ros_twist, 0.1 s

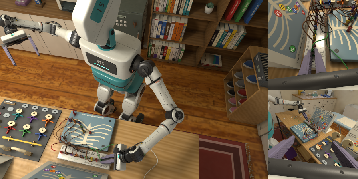R 308 -432 353, 42 79 -44, 88 -47 0, 128. L 545 232 72, 34 -64 -69, -88 -47 0, 11. Base. Camera 639 459 1145, -48 -24 -84, -47 88 2

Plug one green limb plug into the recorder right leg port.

right_twist: {linear: {x: 0.000, y: 0.000, z: 0.000}, angular: {x: 0.00, y: 0.00, z: 0.00}}
right_gripper: {position: 0.128}
left_twist: {linear: {x: 0.000, y: 0.001, z: -0.005}, angular: {x: 0.00, y: 0.00, z: 0.00}}
left_gripper: {position: 0.000}
cmd_vel: {linear: {x: 0.000, y: 0.000}, angular: {z: 0.00}}
